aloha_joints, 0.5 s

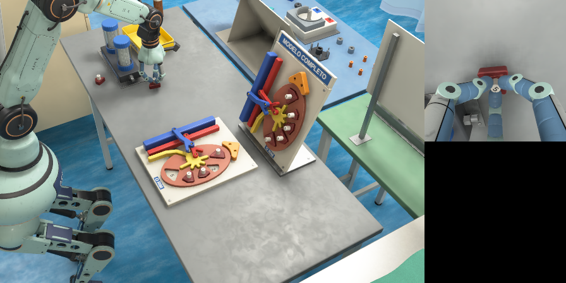R joints -30 17 101 -7 51 146, 403 237 35, -1 1 -100, -38 -92 -1, 8, tips 0 -12 146, 11 6 146, -10 6 147. Torso joints 135. Base. Camera 344 -1094 1104, 14 67 -73, 98 -20 0
[-0.523, 0.302, 1.770, -0.116, 0.895, 2.552, 0.06, 0.000, -0.012, 0.146, 0.011, 0.006, 0.146, -0.010, 0.006, 0.147, 0.135, 0.000, 0.000, 0.000]

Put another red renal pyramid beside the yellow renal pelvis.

[-0.527, 0.277, 1.751, -0.112, 0.940, 2.549, 0.00, 0.000, -0.004, 0.142, 0.001, 0.001, 0.140, 0.002, -0.001, 0.139, 0.135, 0.000, 0.000, 0.000]
